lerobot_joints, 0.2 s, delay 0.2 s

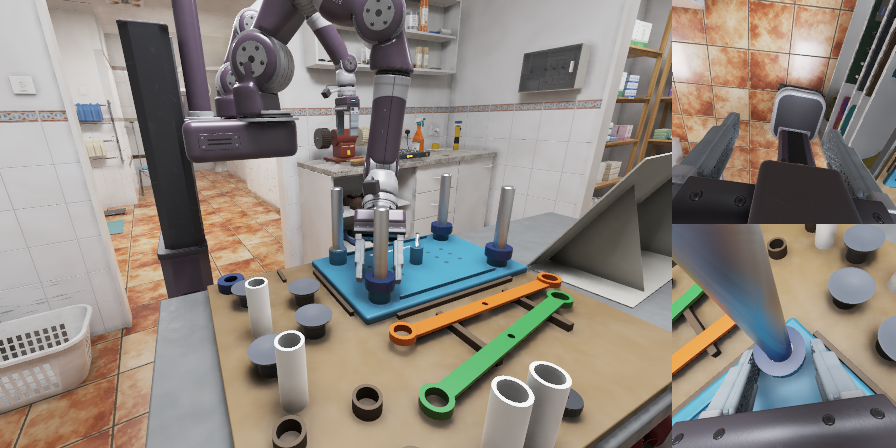R joints 36 33 72 81 -99 45 8, 169 -461 922, -38 -58 -72, -84 54 0, 57. L joints -1 24 12 107 0 38 1, 440 180 1136, 0 0 -100, 0 -100 0, 94. Torso joints 873. Base. Camera -109 -884 1192, 40 86 -32, 90 -43 -2
{"right_j1.pos": 36.4, "right_j2.pos": 33.0, "right_j3.pos": 71.6, "right_j4.pos": 81.1, "right_j5.pos": -99.1, "right_j6.pos": 44.7, "right_j7.pos": 7.9, "right_grip.pos": 61, "left_j1.pos": -1.2, "left_j2.pos": 23.6, "left_j3.pos": 11.6, "left_j4.pos": 106.8, "left_j5.pos": 0.0, "left_j6.pos": 38.2, "left_j7.pos": 1.2, "left_grip.pos": 100, "t1.pos": 873.4, "forward.pos": 0.0, "left.pos": 0.0, "turn_left.pos": 0.0}

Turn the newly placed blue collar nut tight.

{"right_j1.pos": 43.2, "right_j2.pos": 32.9, "right_j3.pos": 71.8, "right_j4.pos": 79.9, "right_j5.pos": -104.4, "right_j6.pos": 45.1, "right_j7.pos": 6.1, "right_grip.pos": 60, "left_j1.pos": -1.2, "left_j2.pos": 23.4, "left_j3.pos": 11.6, "left_j4.pos": 107.0, "left_j5.pos": 0.0, "left_j6.pos": 38.1, "left_j7.pos": 1.2, "left_grip.pos": 100, "t1.pos": 873.4, "forward.pos": 0.0, "left.pos": 0.2, "turn_left.pos": 0.0}
